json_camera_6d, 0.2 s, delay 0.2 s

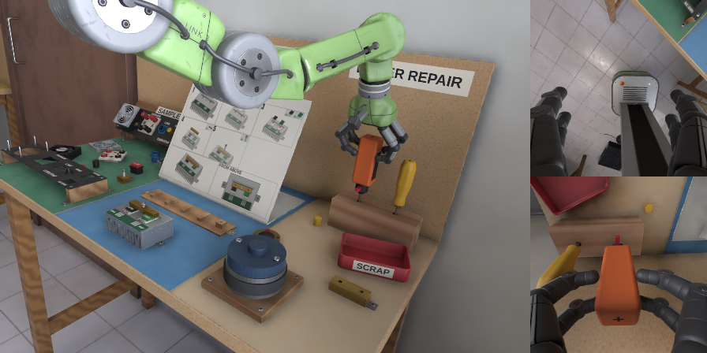R 229 -48 815, 11 78 62, -80 -30 52, 40, tips 18 -29 130, 18 27 131, -18 28 130, -18 -28 131. L -622 -100 630, -9 92 38, 100 7 7, 126, tips 18 74 147, 18 -74 147, -18 -74 147, -18 74 147. Base. Camera 1227, 9 -92 -38
{"right": {"position": [0.229, -0.048, 0.815], "rotation": [-0.587, 0.554, -0.591, -0.802, -0.296, 0.519], "gripper": 0.040, "thumb": [0.018, -0.029, 0.130], "index": [0.018, 0.027, 0.131], "middle": [-0.018, 0.028, 0.130], "ring": [-0.018, -0.028, 0.131]}, "left": {"position": [-0.622, -0.100, 0.630], "rotation": [-0.035, -0.380, 0.924, 0.995, 0.071, 0.067], "gripper": 0.126, "thumb": [0.018, 0.074, 0.147], "index": [0.018, -0.074, 0.147], "middle": [-0.018, -0.074, 0.147], "ring": [-0.018, 0.074, 0.147]}, "base": [0.000, 0.000, 0.000]}

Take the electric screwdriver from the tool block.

{"right": {"position": [0.229, -0.048, 0.815], "rotation": [-0.587, 0.554, -0.591, -0.802, -0.296, 0.519], "gripper": 0.021, "thumb": [0.018, -0.004, 0.119], "index": [0.018, -0.005, 0.110], "middle": [-0.018, -0.004, 0.110], "ring": [-0.018, 0.005, 0.110]}, "left": {"position": [-0.622, -0.099, 0.630], "rotation": [-0.035, -0.381, 0.924, 0.995, 0.070, 0.067], "gripper": 0.126, "thumb": [0.018, 0.074, 0.147], "index": [0.018, -0.074, 0.147], "middle": [-0.018, -0.074, 0.147], "ring": [-0.018, 0.074, 0.147]}, "base": [0.000, 0.000, 0.000]}
